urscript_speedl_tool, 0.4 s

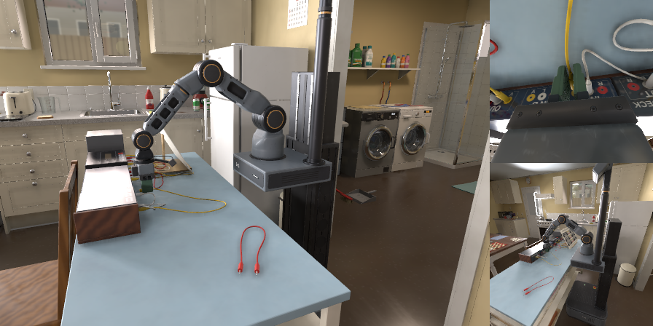R -363 419 1084, 1 100 0, 40 0 -92, 11. Base. Camera 472, 0 28 96, 100 -1 0

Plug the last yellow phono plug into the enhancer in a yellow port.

speedl(in_tool([-0.003, 0.000, 0.004, 0.00, 0.00, 0.00]), a=5)
rq_move(254)
set_base([0.000, 0.000, 0.000])
